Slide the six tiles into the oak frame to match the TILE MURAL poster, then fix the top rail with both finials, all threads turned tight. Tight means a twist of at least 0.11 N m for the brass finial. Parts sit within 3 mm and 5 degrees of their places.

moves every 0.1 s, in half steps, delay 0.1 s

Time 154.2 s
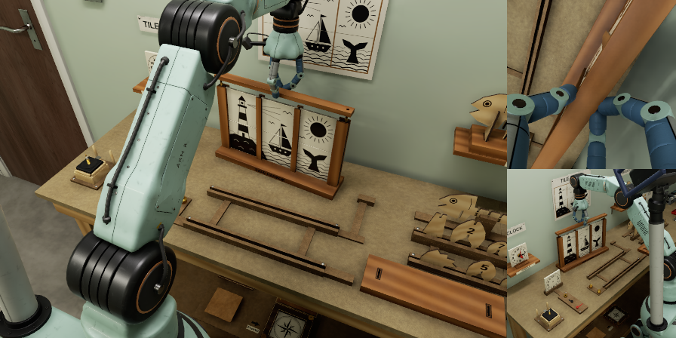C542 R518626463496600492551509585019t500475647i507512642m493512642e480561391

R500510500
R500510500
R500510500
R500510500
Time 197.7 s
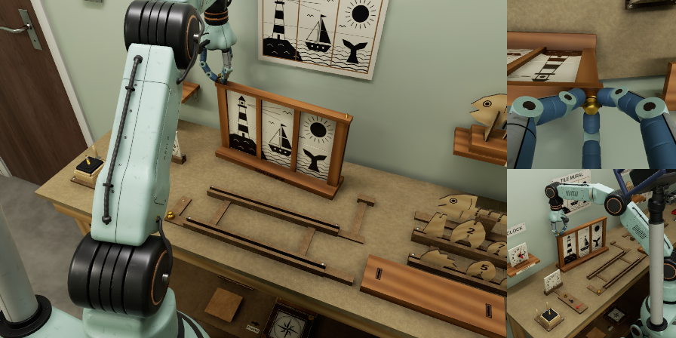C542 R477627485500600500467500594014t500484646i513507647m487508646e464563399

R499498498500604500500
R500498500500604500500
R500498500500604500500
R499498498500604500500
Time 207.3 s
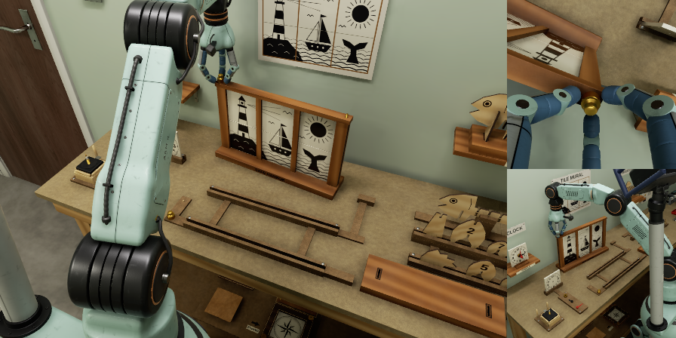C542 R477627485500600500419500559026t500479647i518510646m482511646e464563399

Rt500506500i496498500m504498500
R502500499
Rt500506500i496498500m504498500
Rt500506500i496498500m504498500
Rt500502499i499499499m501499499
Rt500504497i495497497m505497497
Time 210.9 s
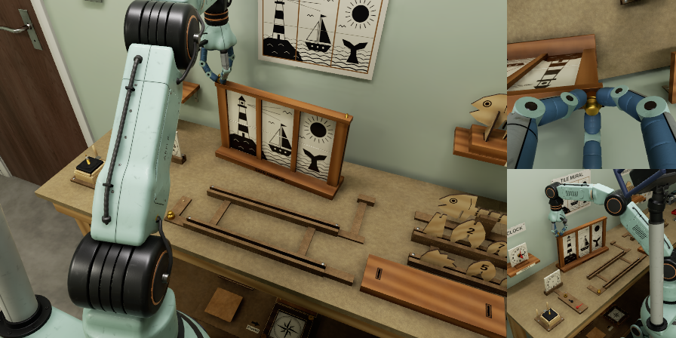C542 R478627485500600500461500592013t500486646i514506646m488508645e464563399

R500498500502502499500
R500498500500510500500
R500498500500514500500t501519489i473493483m518482485
hold
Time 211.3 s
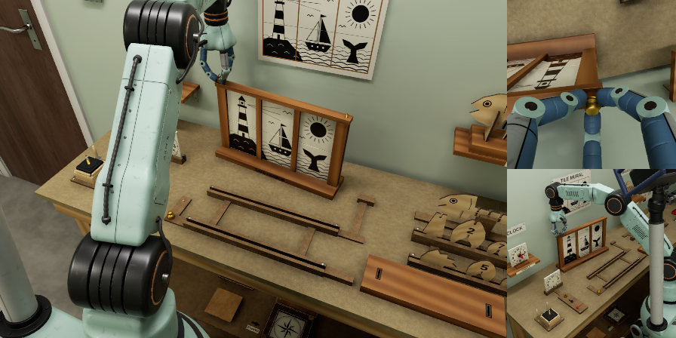C542 R478627485500600500465500594013t500486646i514506646m488508645e464563399

hold
R500498500500502500500t501518490i477490485m518486487
Rt500508496i488497494m508492495
Rt500499500i501500500m499500500
Rt500497500i502501500m498501500
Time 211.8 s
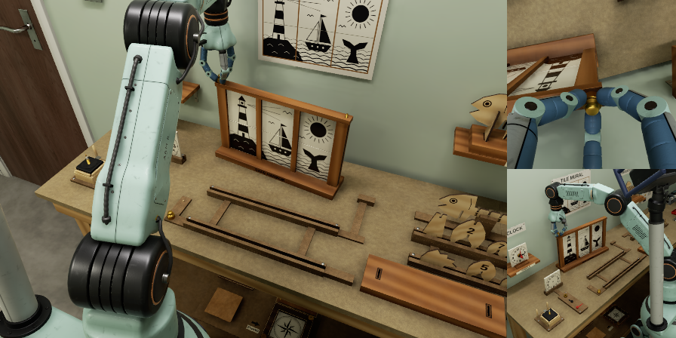C542 R478627485500600500467500595015t500485646i515507646m487509646e464563398

Rt500496500i503502500m496502500
Rt500492500i505505500m493503500
Ri505505500m493503500
Ri503503500m496501501
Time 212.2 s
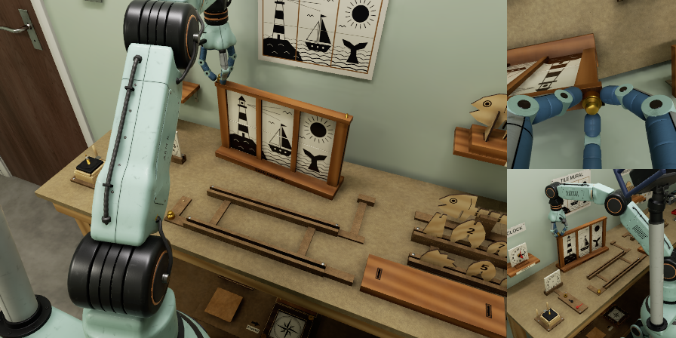C542 R478626485500600500468500595029t500477647i519511646m481512646e464563398

R500500500t500499500m498500501
R500490500
R500478500
R500452500500496500500
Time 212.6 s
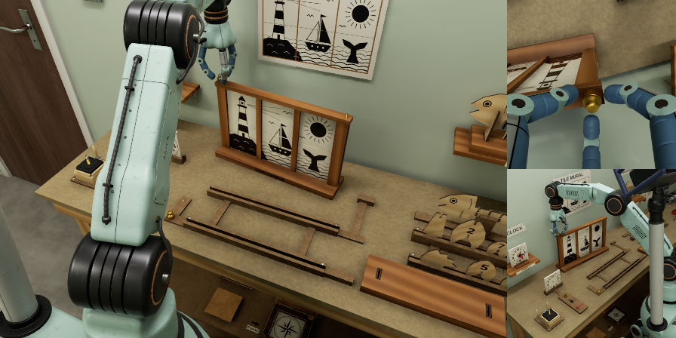C542 R478624485500600500468500595032t500476647i520512646m479512647e464563398

R499428498500488500500
R499412496500478500500
R498406491500470500500
R494426482500466500500
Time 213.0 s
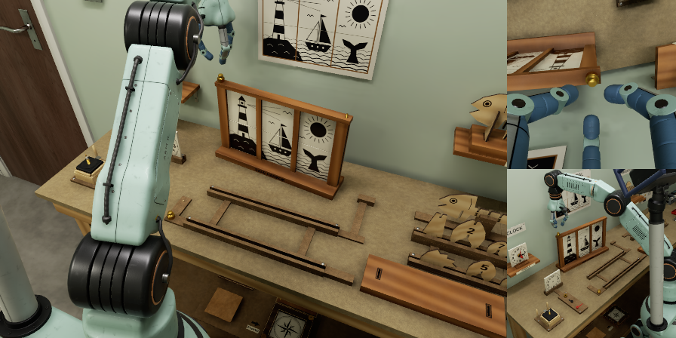C542 R477606484500600501454500589031t500476647i520512646m479512647e463565400

R492456473500462500500
R490498465498464501500
R487540457498468501500
R484570449500470500500
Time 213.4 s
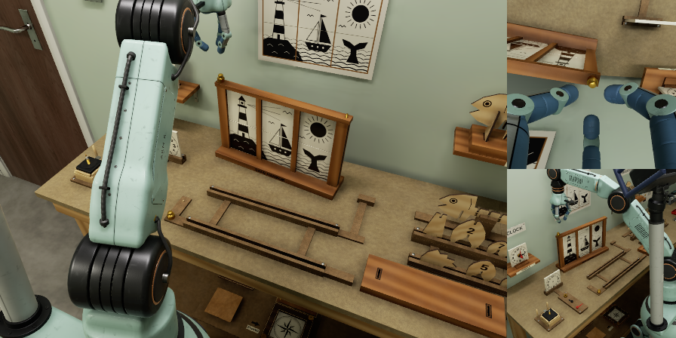C542 R475605476500600500432500574031t500476647i520512646m479512647e462556391

R479584440500472500500
R477584434500474500500
R474582429500474500500
R470578425500472500500
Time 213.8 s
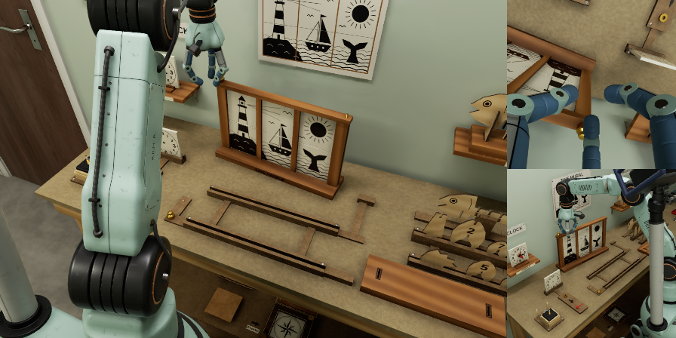C542 R470623463500600501419500558031t500476647i520512646m479512647e460545377

R466572423500472500500
R465566421497474500500
R462566418497474500500
R462562418500474500500
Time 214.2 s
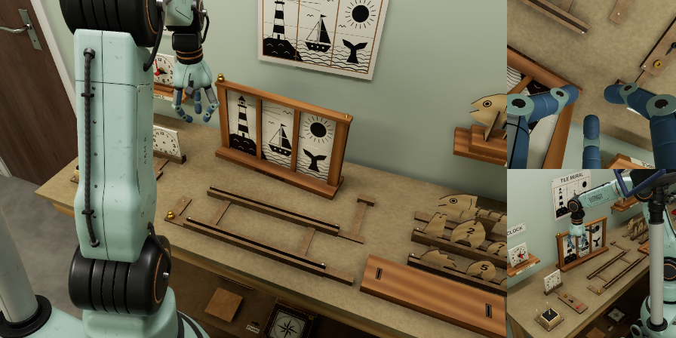C542 R462638446500600500408500540031t500476647i520512646m479512647e458539366

R461558416500474500500
R460558415498474501500
R460558415498474501500
R461558419498474501500
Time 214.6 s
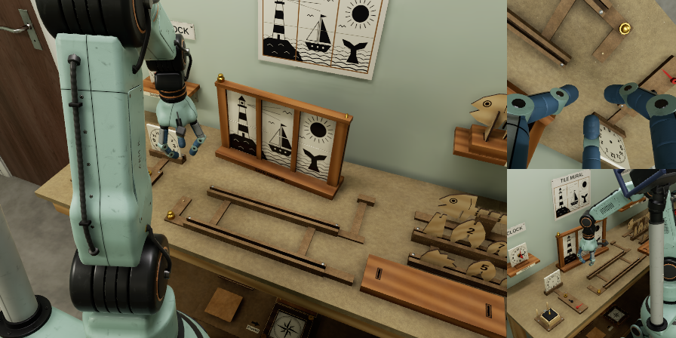C542 R453651427500600501402500521031t500476647i520512646m479512647e457536357

R464562424500474500500
R471568439500474500500
R479572456498476501500
R488564474498482501500
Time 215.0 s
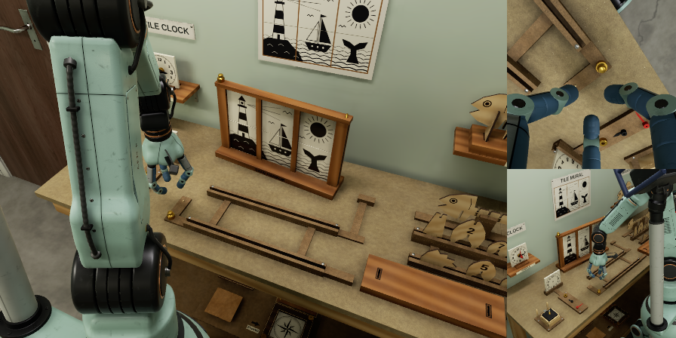C542 R447666414500600501400500502031t500476647i520512646m479512647e456536359

R496548488500488500500
R499530496500492500500
R499518498500496500500
R500508500500498500500
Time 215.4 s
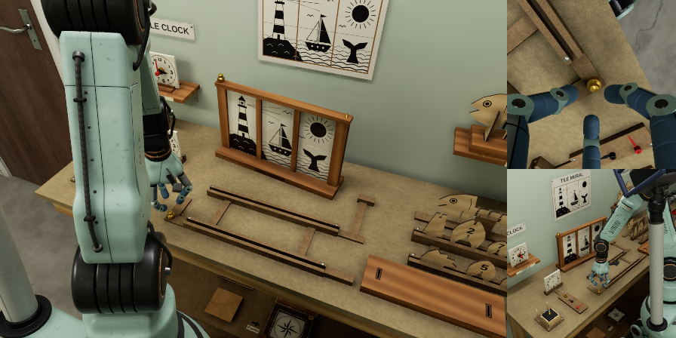C542 R446674412500600500400500495031t500476647i520512646m479512647e455538365

hold
hold
R497510502
R494520502
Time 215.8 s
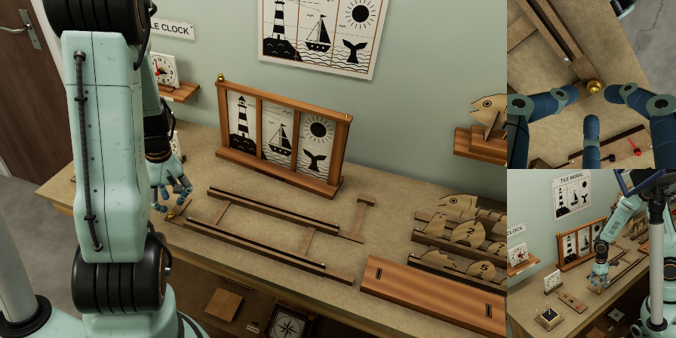C542 R446675412500600500400500494031t500476647i520512646m479512647e455539366

R494528502
R494532502
R497534502
R498532501
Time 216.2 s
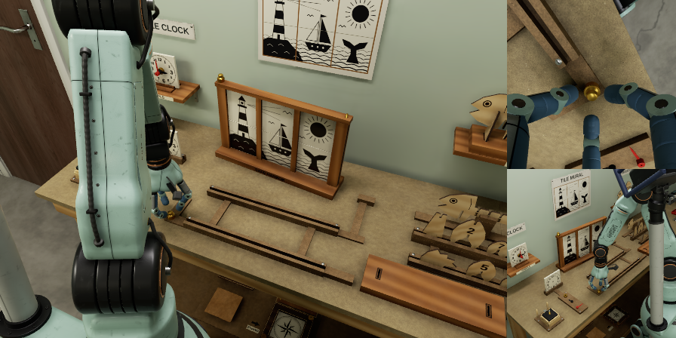C542 R445681413500600500400500494031t500476647i520512646m479512647e454542373

R498526501
R500520500t500505500i497498501m504498500
R500512500
R500506500t500505500i496498500m505497500
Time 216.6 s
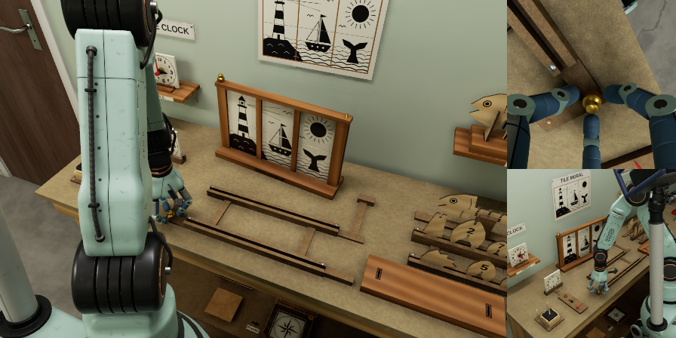C542 R444686413500600500400500494026t500480647i519511647m482511647e454544377

Rt500505500i495497500m505497500
Rt500505500i495497500m505497500
Rt500505500i495497500m505497500
Rt500501499i498499499m502499499
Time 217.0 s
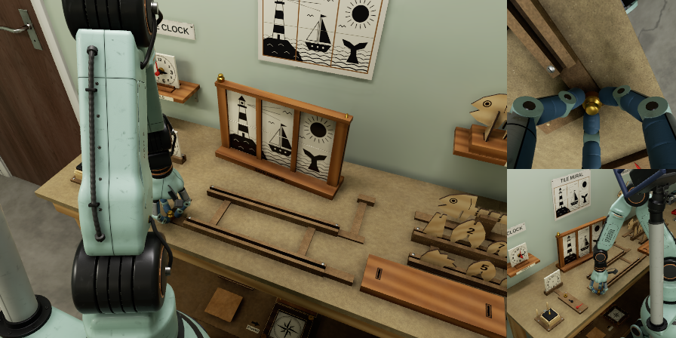C542 R444686413500600500400500494017t500484647i515508648m485508648e454545377

Rt500504498i494497497m506497497
Rt500507496i490495494m510494494
Rt500509495i488493493m512493493
Rt500509496i489494494
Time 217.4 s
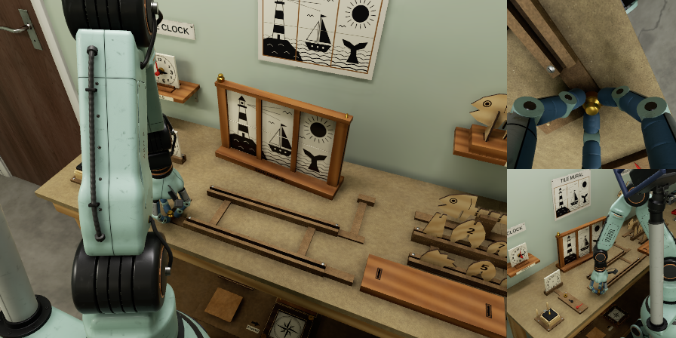C542 R444686413500600500400500494015t500485646i514508646m487508646e454545377

hold
Rt500508497
Rm510493494
hold
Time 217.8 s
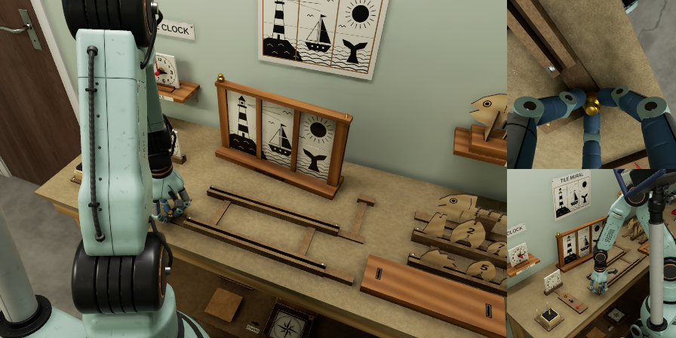C542 R444686413500600500400500494015t500485646i514507646m487508646e454545377

hold
R500502500
hold
hold
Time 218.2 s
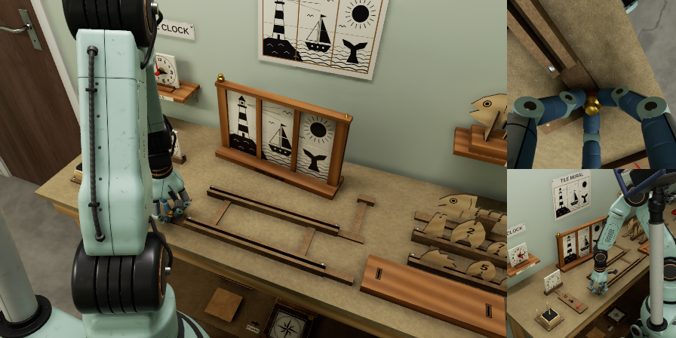C542 R444687413500600500400500494015t500485646i514507646m487508646e454545378

hold
R500486500
R500470500
R503442500500498500500
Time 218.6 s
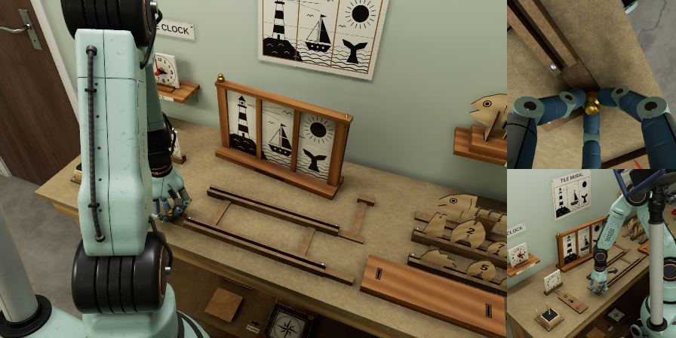C542 R444683413500600500400500494015t500485646i514507646m487508646e454543375

R510420503500494500500
R528408507500490500500
R549406511500490500500
R568418516500490500500
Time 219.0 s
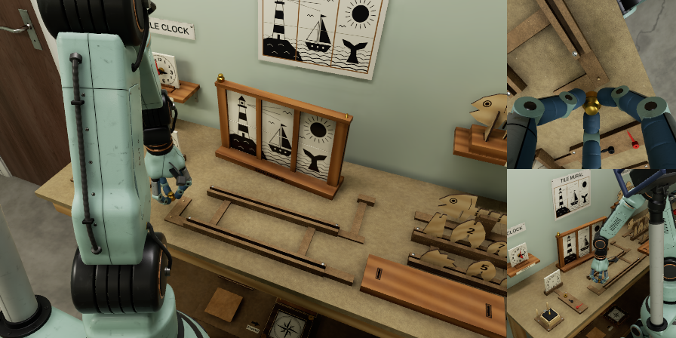C542 R450664414500600501401500488015t500485646i514507646m487508646e456536357

R581434521499490498500
R590442522499490498500
R593446522499490498500t500509496m509493495
R595448523500490500500
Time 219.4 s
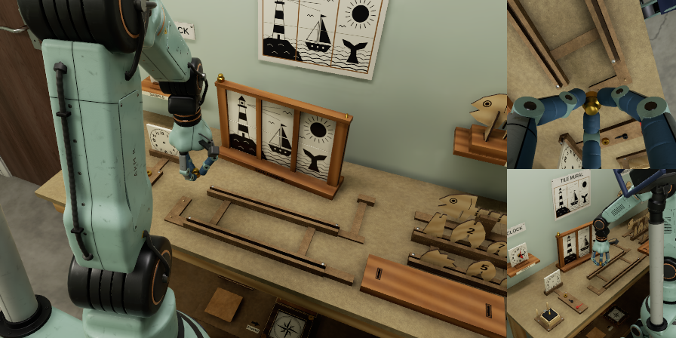C542 R469651419500600500402500481015t500485646i514507646m487508646e458534351

R597448524500490500500
R594448524499490498500
R594446524500490497500
R594446524500490497500
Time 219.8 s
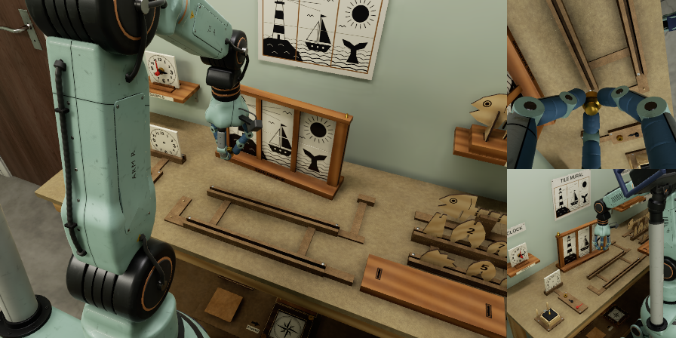C542 R490639423499600501404499473015t500485646i514507646m487507646e460535353

R594448521499490498500
R595446523499490498500
R594446524500490497500
R593448522502490499500
